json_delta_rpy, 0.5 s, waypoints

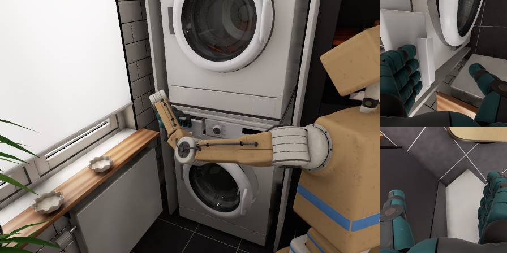R 372 -258 493, 0 0 -100, 0 100 0, 156, tips 0 -96 181, 43 93 184, 14 93 184, -14 93 184, -43 93 184. L 751 386 777, 35 -35 -87, -63 61 -49, 102, tips 0 66 180, 43 -62 184, 14 -62 184, -14 -62 184, -43 -62 184. Camera -418 663 1424, 85 -25 -46, -31 -95 -5

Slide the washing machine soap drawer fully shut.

{"right": {"position": {"x": 0.3, "y": 0.3, "z": -0.1}}, "left": {"position": {"x": 28.8, "y": -28.9, "z": -0.4}, "rotation": {"roll": -0.1, "pitch": -0.3, "yaw": 0.0}, "grip": 0.66, "thumb": {"thumb_x": 0.0, "thumb_y": 0.2, "thumb_z": -0.2}, "index": {"index_x": 0.0, "index_y": -0.3, "index_z": 0.0}, "middle": {"middle_x": 0.0, "middle_y": -0.3, "middle_z": 0.0}, "ring": {"ring_x": 0.0, "ring_y": -1.0, "ring_z": 0.0}, "little": {"little_x": 0.0, "little_y": -1.1, "little_z": -0.1}}}
